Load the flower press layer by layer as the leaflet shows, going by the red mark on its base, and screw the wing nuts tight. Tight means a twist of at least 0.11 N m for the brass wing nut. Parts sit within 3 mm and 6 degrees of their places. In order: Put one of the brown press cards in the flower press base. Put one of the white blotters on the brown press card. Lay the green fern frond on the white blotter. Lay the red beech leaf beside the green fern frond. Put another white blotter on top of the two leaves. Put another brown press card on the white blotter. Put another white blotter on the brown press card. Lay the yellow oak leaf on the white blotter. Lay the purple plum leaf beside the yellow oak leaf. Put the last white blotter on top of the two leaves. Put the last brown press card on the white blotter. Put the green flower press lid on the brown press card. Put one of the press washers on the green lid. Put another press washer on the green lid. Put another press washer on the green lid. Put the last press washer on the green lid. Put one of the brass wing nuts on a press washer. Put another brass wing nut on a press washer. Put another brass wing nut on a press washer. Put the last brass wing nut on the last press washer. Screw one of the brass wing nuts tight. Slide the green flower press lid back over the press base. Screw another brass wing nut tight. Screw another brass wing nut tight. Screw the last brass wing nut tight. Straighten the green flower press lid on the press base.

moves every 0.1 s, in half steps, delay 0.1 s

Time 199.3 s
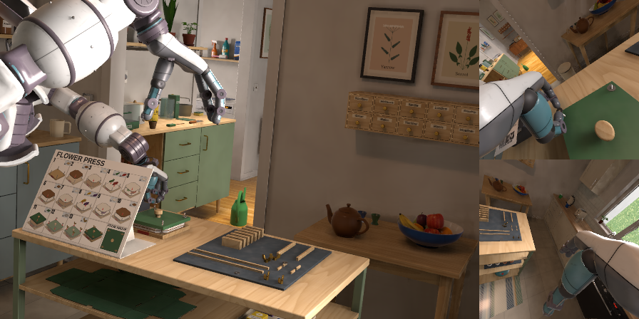C511 R473539575500600500595500533119t521486652i530630654m506630655e379544498 L433654815500600500450500413002t524460634i527429635m509445581e322555836

Lt500497499m500500501
Li500503499m500500502
Lm500500503
Lm500500503
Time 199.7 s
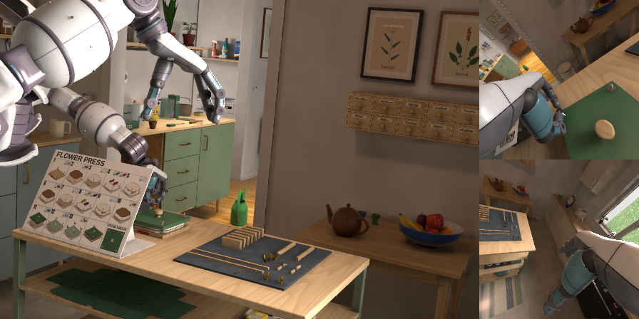C511 R473539575500600500595500533119t521486652i530630654m506630655e379544498 L433654815500600500450500413002t523460634i527429636m509445583e322555836

hold
hold
L500504500
L500510500
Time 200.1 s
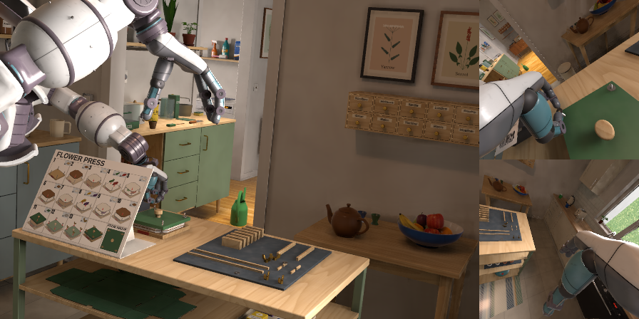C511 R472539575501600500595500533119t521486652i530630654m506630655e379544498 L433654815500600500450500413002t523460634i527429636m509445584e322555836

L500512500e502514499
L500512500
L500510500
L500508500
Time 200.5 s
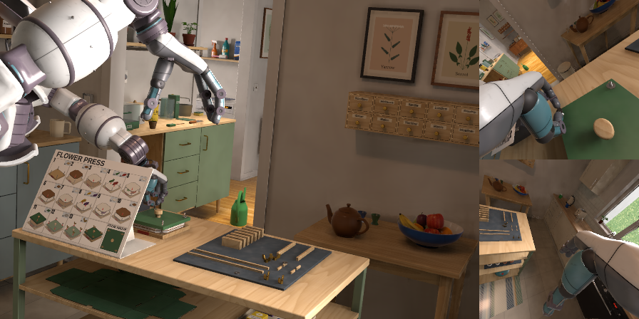C511 R473539575500600500595500533119t521486652i530630654m506630655e379544498 L433656815500600500450500413002t523460634i527429636m509445584e323557836

hold
L500502500
hold
hold
L500510500
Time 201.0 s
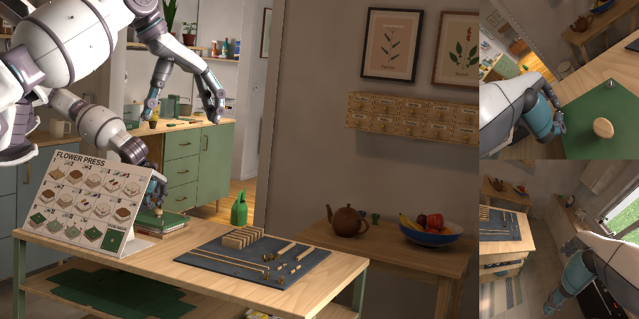C511 R473539575500600500595500533119t521486652i530630654m506630655e379544498 L433657815500600500450500413002t523460634i527429636m509445584e323557836

L500518500
L500516500
hold
hold
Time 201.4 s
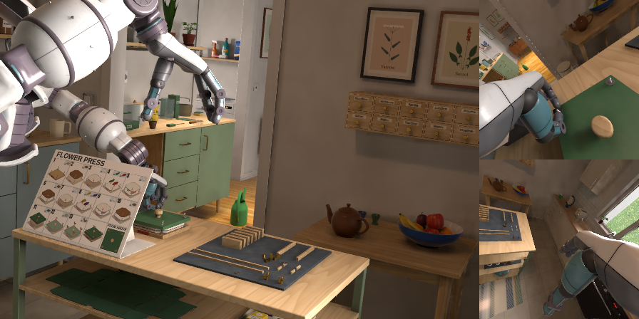C511 R473539575500600500595500533119t521486652i530630654m506630655e379544498 L433660815500600500450500413002t523460634i527429636m509445584e324558836

hold
Lt500499499i500501499
Lt501500500i500501500
Lt500501500i500499500
Lt500501500
Lt500502500i500498500
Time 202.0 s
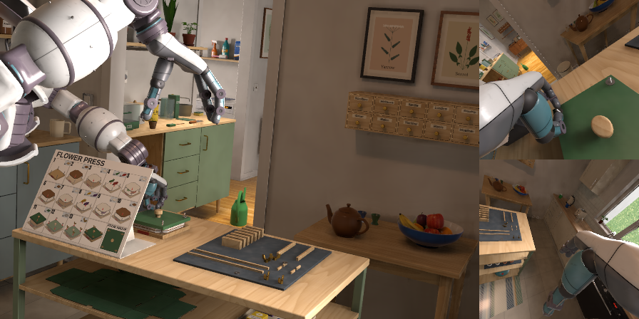C511 R473539575500600500595500533119t521486652i530630654m506630655e379544498 L433660815500600500450500413003t524460634i527429636m509445584e324558836

Lt500504500i499494500m500500504
Lt501506500i499491500m500501506
Lt501506500i499491500m500500506
Lt500503500m500500504
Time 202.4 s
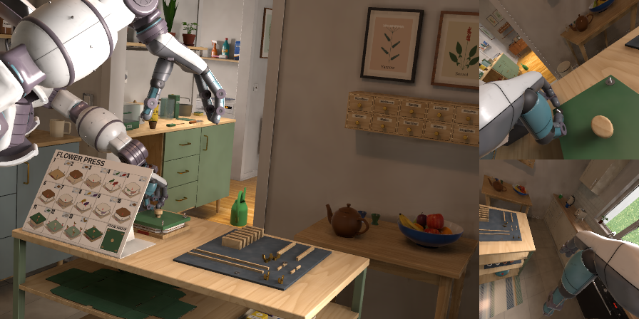C511 R473539575500600500595500533119t521486652i530630654m506630655e379544498 L433660815500600500450500413011t524465634i526422636m509446589e324558836

Lm500500503
L500488500
L500470500
L500468500
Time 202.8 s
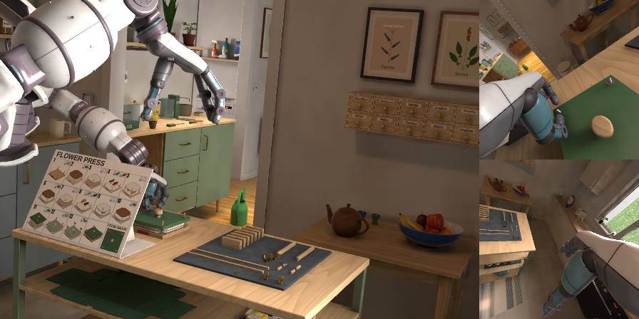C511 R473539575500600500595500533119t521486652i530630654m506630655e379544498 L433657815500600500450500413014t524467634i526418636m509446593e322557836

L500484500
hold
hold
hold
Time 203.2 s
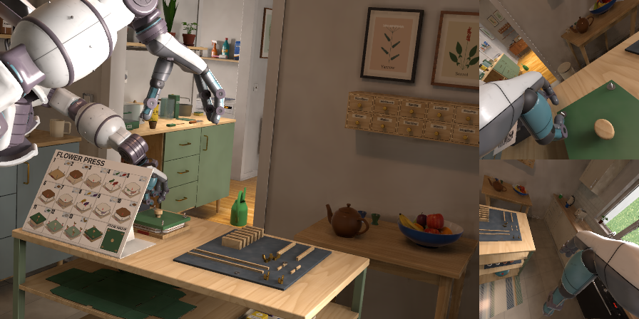C511 R473539575500600500595500533119t521486652i530630654m506630655e379544498 L433655815500600500450500413014t524467634i526418636m509446593e322557836

hold
L523488463500506500500
L547478424500512500500e568490501
L559474407500516500500e586486498
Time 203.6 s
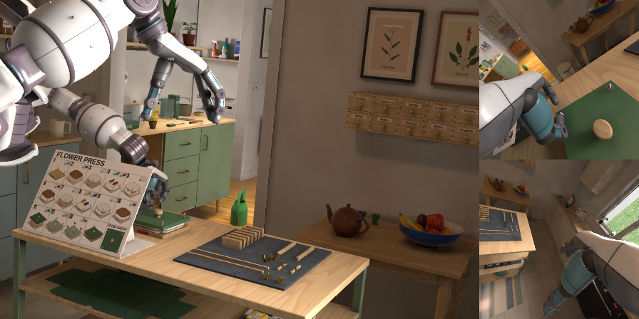C511 R472538575501600500595499533119t521486652i530630654m506630655e379544498 L438652807500600500446500416014t524467634i526418636m509446593e329556836

L558476409500516500500e587484494
L556476408500518500500
L554476409500518500500
L553476411500516500500e591488483
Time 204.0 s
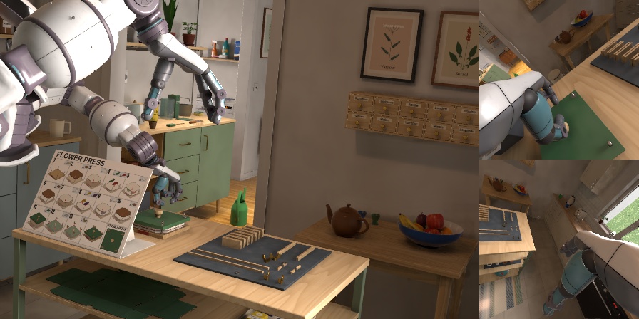C511 R473539575500600500595500533119t521486652i530630654m506630655e379544498 L449648790500600500437500422014t524467634i526418636m509446593e348554835

L556476410500516500500e592484479
L556480410500516500500e591488475
L558486409498516499500e593490469
L556490408498516499500e591494466
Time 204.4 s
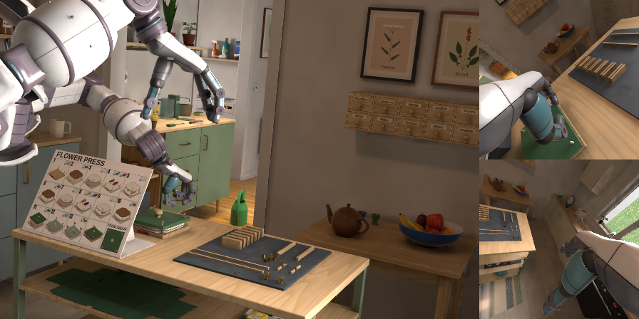C511 R473539575500600500595500533119t521486652i530630654m506630655e379544498 L463643768500600500427500431014t524467634i526418636m509446593e368551829

L556492408500516500500e590496462
L556498408500516500500e587498459
L558500409498518499500e585498452
L556506408498518499500e581504451
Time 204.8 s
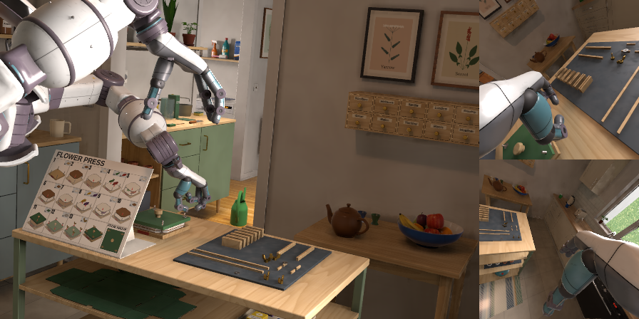C511 R472539575501600500595500533119t521486652i530630654m506630655e379544498 L475642748500600500419500441014t524467634i526418636m509446593e388550820

L554510408498516499500e580508447
L554514409500516500500e577512443
L556516410501516498500e574514440
L556522410499516498500e570516439
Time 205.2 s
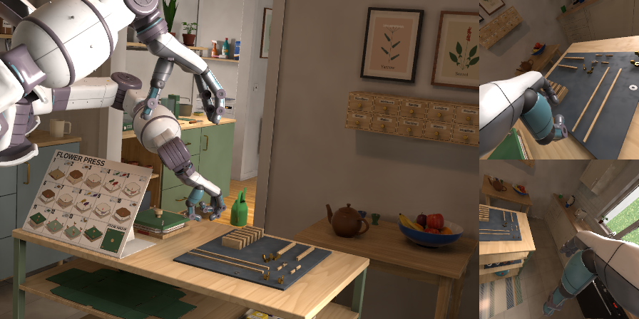C511 R473539575500600500595500533119t521486652i530630654m506630655e379544498 L488645728499600500413500451014t524467634i526418636m509446593e406552808

L553526411498516499500e566520438
L553526411498516499500e562522437
L555528414499516498500e557522435
L551532417499516498500e553526434
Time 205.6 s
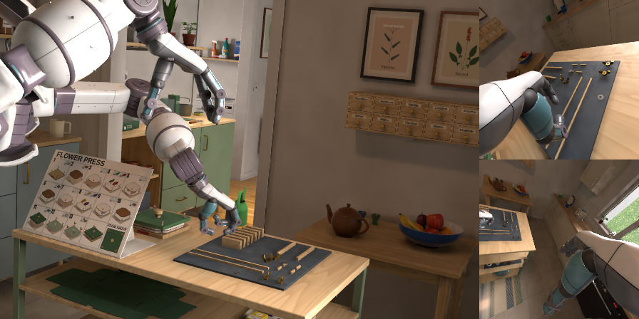C511 R473539575500600500595500533119t521486652i530630654m506630655e379545498 L499650712499600500408499461014t524467634i526418636m509446593e421557793

L548532420499516498500e546526436
L541538433499514498500e537530444
L534540449499512498500e528530456
L518546474e514532473
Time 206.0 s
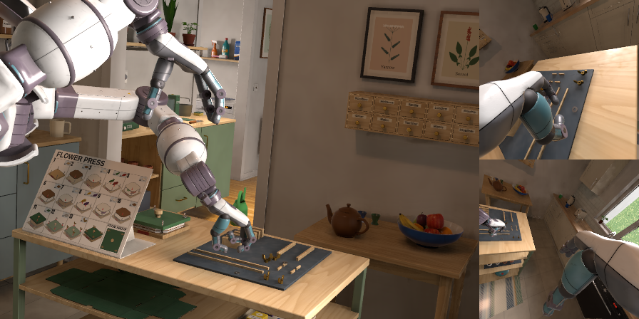C511 R473539575501600500595500533119t521486652i530630654m506630655e379545498 L509657695499600500404499471014t524467634i526418636m509446593e430562781

L506546493
L499528502
L498512501
hold
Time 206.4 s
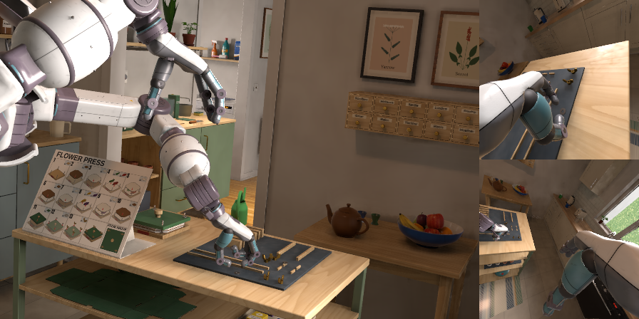C511 R473539575500600500595500533119t521486652i530630654m506630655e379544498 L510665693500600499404500473014t524467634i526418636m509446593e430567779

hold
hold
hold
hold
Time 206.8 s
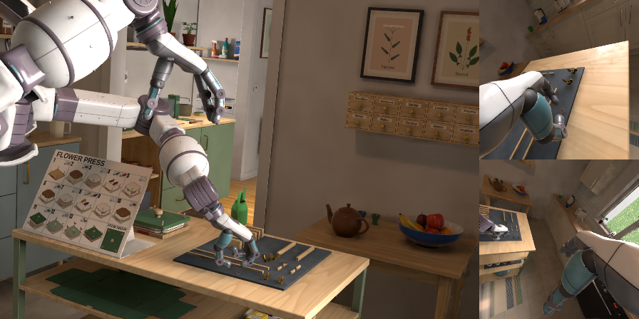C511 R473539575500600500595500533119t521486652i530630654m506630655e379544498 L510665693500600499404500473014t524467634i526418636m509446593e430567779

L506508502502502501500
L510514501
L509518498
L506516500
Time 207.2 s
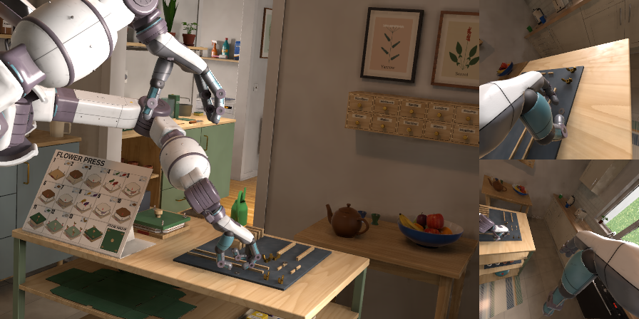C511 R473539575500600500595500533119t521486652i530630654m506630655e379544498 L512668693500600500403500474014t524467634i526418636m509446593e431568778

L502516501
L500514500
L500510500
hold
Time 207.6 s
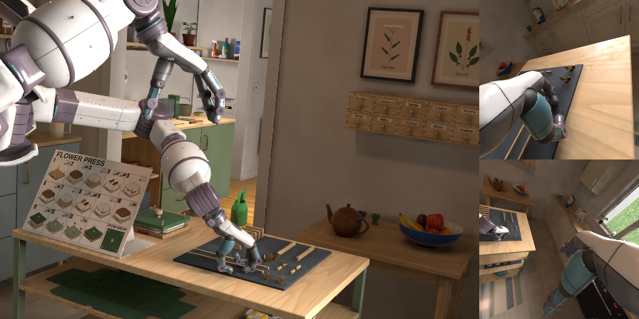C511 R472539575501600500595500533119t521486652i530630654m506630655e379544498 L512670693500600500403500474014t524467634i526418635m509446593e431570777

Lt501500499
Li500499500
L498506499499500502500t501498500i500501501
L498504499t500495500i500504501
hold
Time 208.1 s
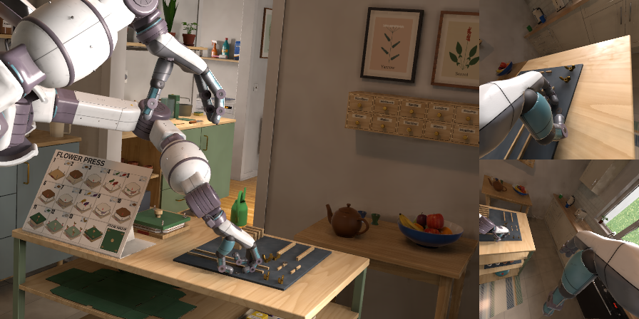C511 R473539575500600500595500533119t521486652i530630654m506630655e379544498 L512670693500600500404500474012t525465633i526419635m509446593e431570777

Li500504501
Lt500498500i501504500
Li501504500
Lt500499500i501504500
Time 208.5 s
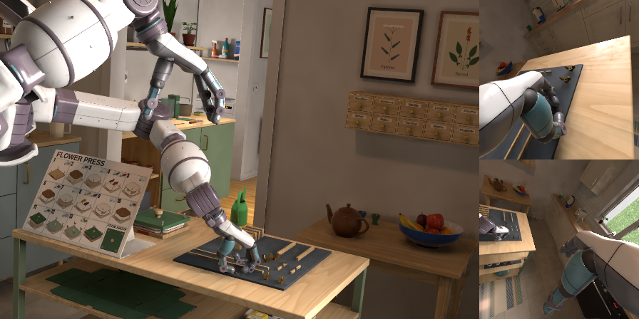C511 R472539575500600500595500533119t521486652i530630654m506630655e379544498 L512670693500600500403500474006t524461633i527423635m509446593e431570777

Lt500497500i500504501
Lt500497500i500504501
Lt500496500i500504501
Lt500501500i500500501
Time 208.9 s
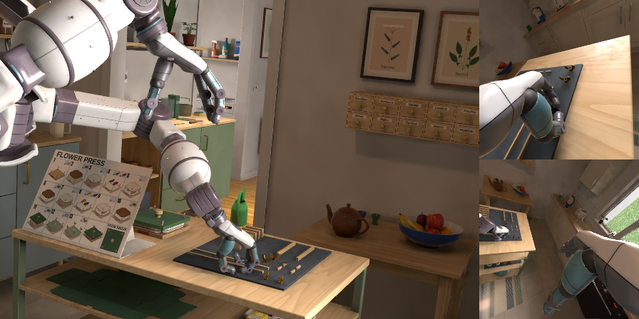C511 R472539575501600500595500533119t521486652i530630654m506630655e379544498 L512670693500600500403500474002t524459633i527428635m509446593e431570777

Lt500498498i500501499m500500499
Lt500497498i500502499m500501496
Li500502499
Lt500496499i500503500m500500496
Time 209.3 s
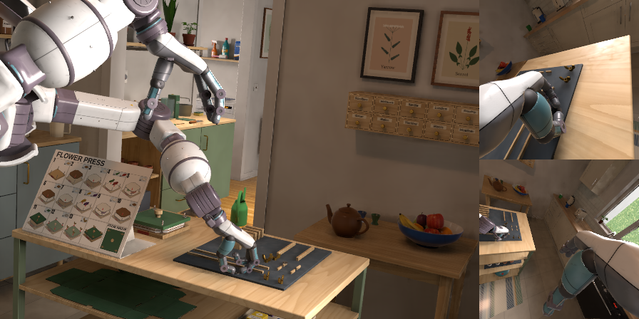C511 R473539575500600500595500533119t521486652i530630654m506630655e379544498 L512670693500600499403499474002t524459633i527428635m509446590e431570777

Lm500500496
Lm500500496
Li501503499m500500496
L499496502e502490501
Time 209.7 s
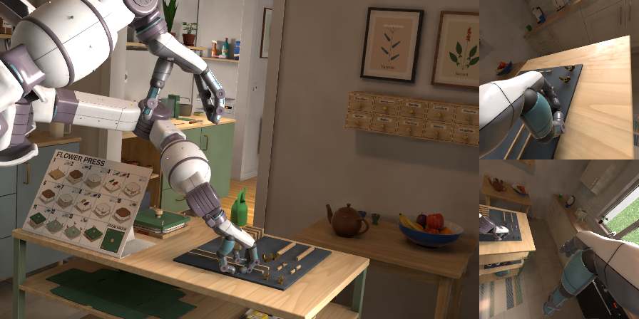C511 R472539575501600500595500533119t521486652i530630654m506630655e379544498 L512670693500600500403500474002t524459633i527428635m509447586e431570777

L497486503m500499497e501482504
L488466513500506500500e489472524
L474450530500512500500e474460547
L461442549500518500500m500499498e459452567
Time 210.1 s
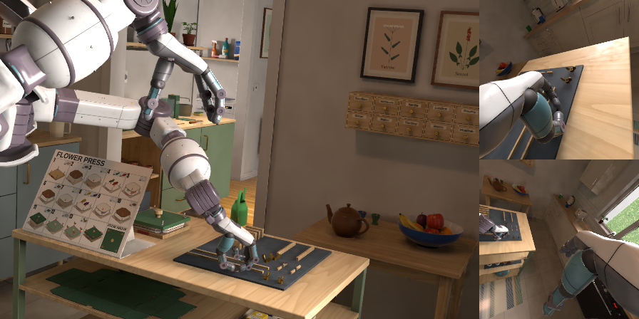C511 R473539575500600500595500533119t521486652i530630654m506630655e379544498 L510665695500600500403500477002t524459633i528428635m509446582e428564783

L448444562500522500500e445450580
L445446567500524500500e435450585
L447444568499524502500e430448582
L445448567499524502500e425450578
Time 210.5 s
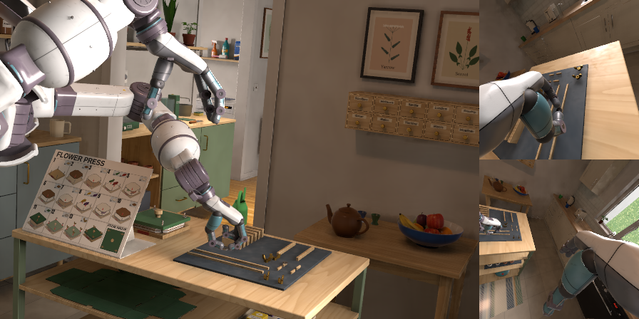C511 R472539575501600500595499533119t521486652i530630654m506630655e379545498 L499652708501600500400501493002t524459633i528428635m509445581e415554800

L445448567499526502500e417450576
L442452570499526502500e410454572
L441456574499526502500e406458566
L438462576499524502500e403462561
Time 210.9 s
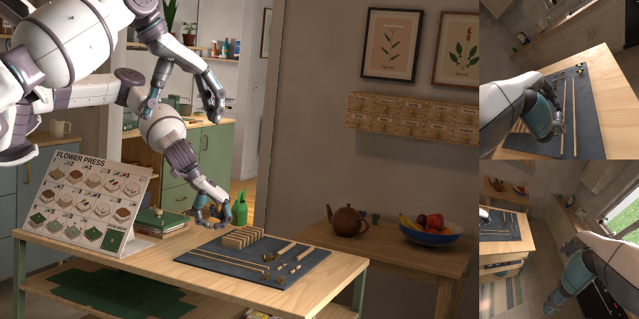C511 R473539575501600500595499533119t521486652i530630654m506630655e379544498 L487642722501600500401501512002t524459633i528428635m509445581e395544815

L436470575499524504500e400466556
L436478577499526504500e395472552
L437482579499526502500e393474546
L435492581499524502500e389498544
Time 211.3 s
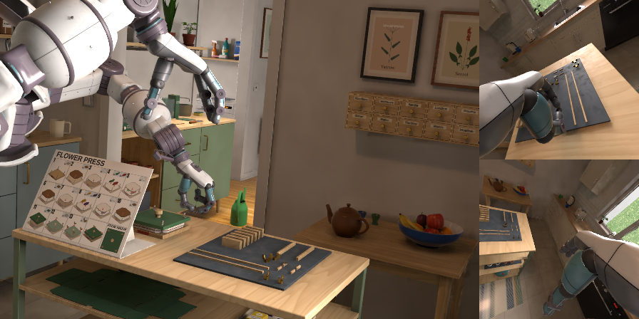C511 R473539575501600500595499533119t521486652i530630654m506630655e379544498 L471635741501600500406501533002t524459633i528428635m509445581e372538827

L433500580499524502500e386522541
L435510581499524502500e385542537
L437514579499524502500e392536527
L439532574501524504500
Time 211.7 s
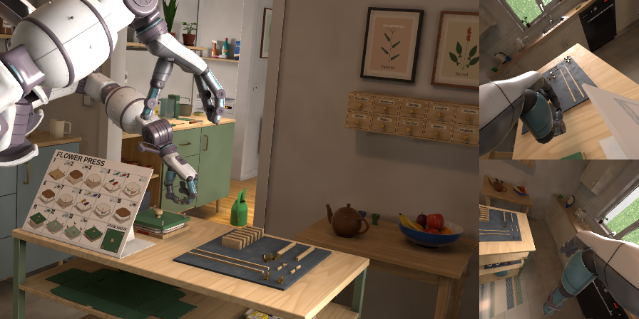C511 R472539575501600500595499533119t521486652i530630654m506630655e379544498 L457636757501600500413501549002t524459633i528428635m509445581e347545834

L447542566499524502500e423534513
L461556547499522502500e454542507
L477562529499518502500
L492556512
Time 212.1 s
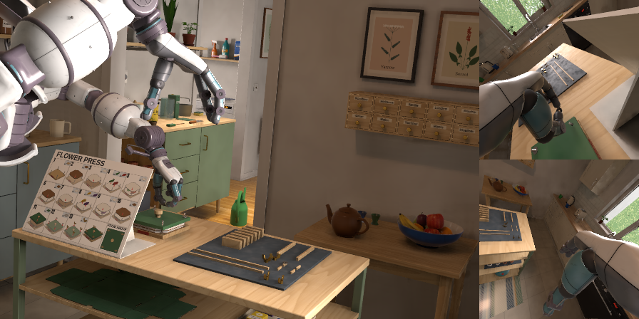C511 R472539575501600500595499533119t521486652i530630654m506630655e379545498 L448647767501600499422501563002t524459633i528428635m509445581e336552836

L499546504
L500528500t502497499i500503499
Lt502498499i500502499m500500502
Lt501498499m500501503
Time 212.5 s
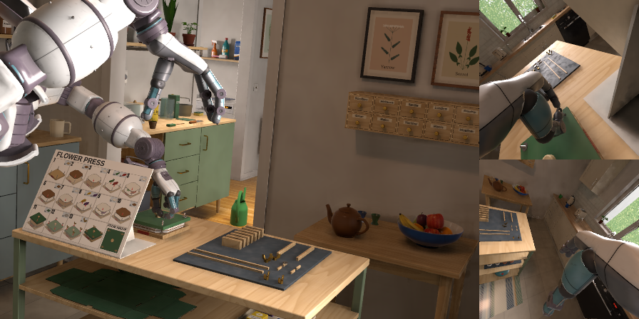C511 R473539575501600500595500533119t521486652i530630654m506630655e379545498 L448653768500600499422501563002t525459633i527428635m509445581e338554836

Lm500501503
Lm500500503
hold
hold
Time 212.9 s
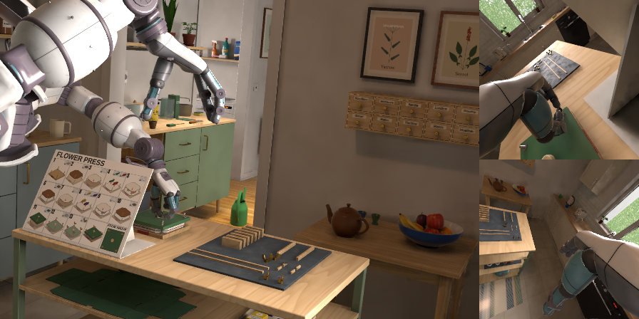C511 R472539575501600500595500533119t521486652i530630654m506630655e379544498 L447653768500600499422501563002t525459633i527428635m509445584e338554836

hold
L500500500
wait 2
L500506500
L500510500
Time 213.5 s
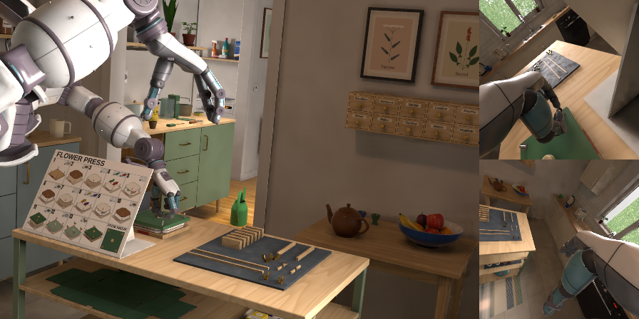C511 R473539575501600500595500533119t521486652i530630654m506630655e379544498 L448654768500600499422501563002t525459633i527428635m509445585e338554836

L500512500
L500510500
L500510500
L500508500
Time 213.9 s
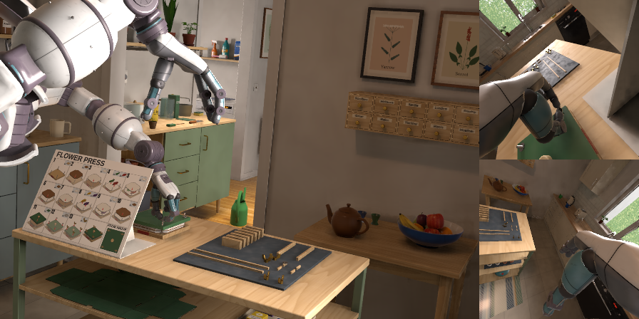C511 R473539575500600500595500533119t521486652i530630654m506630655e379544498 L448656768500600499422501563002t525459633i527428635m509445585e339555836

hold
L500502500
hold
hold
L499510502
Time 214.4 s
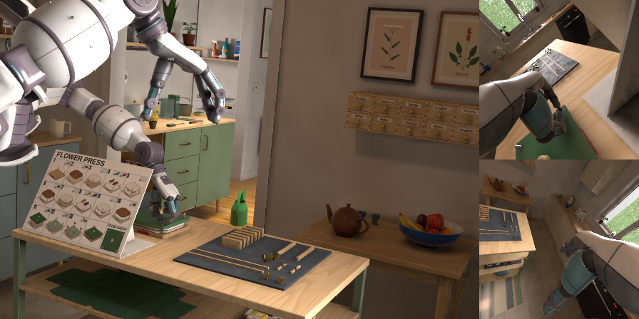C511 R473539575500600500595500533119t521486652i530630654m506630655e379544498 L448657768500600499422501563002t525459633i527428635m509445585e339555836

L499518502
L500516500500502500500
hold
hold
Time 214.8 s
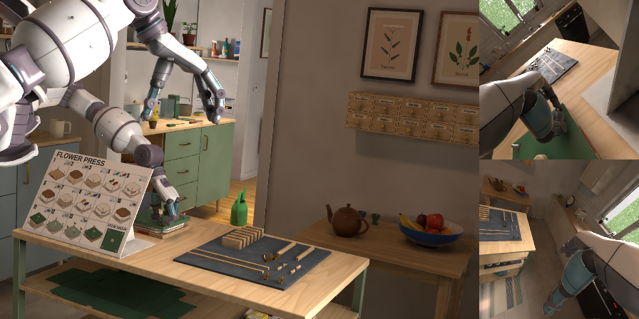C511 R473539575500600500595500533119t521486652i530630654m506630655e379545498 L448660768500600499423501564002t525459633i527428635m509445585e340556836

hold
Lt500499500i500501500
Lt499500500i500501500
Lt500501500i500499500
hold
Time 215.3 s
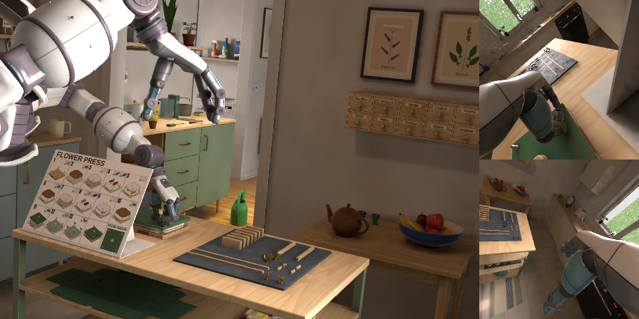C511 R473539575500600500595500533119t521486652i530630654m506630655e379544498 L448659768500600499423501564003t525460634i527428635m509445585e340556836

Lt501502500i500498500
Lt500504500i499494500m500500503
Lt500507500i499491500m500501505
Lt499506500i499492500m500501506
